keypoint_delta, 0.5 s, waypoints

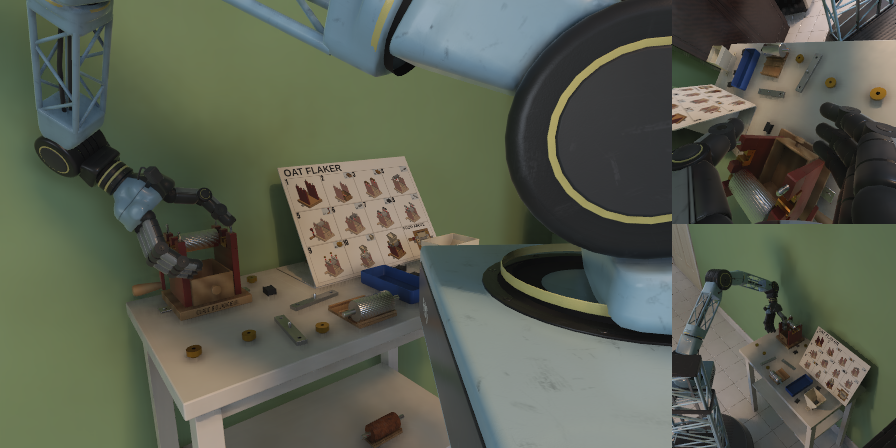R -254 202 790, 73 68 11, -42 56 -71, 98, tips 0 -67 176, 30 55 178, 0 55 178, -30 55 178. Base. Camera 1155, -1 22 98, 100 4 0

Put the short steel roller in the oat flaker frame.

R620481512451587400408518517t500519500i500481500m500482500r500482500
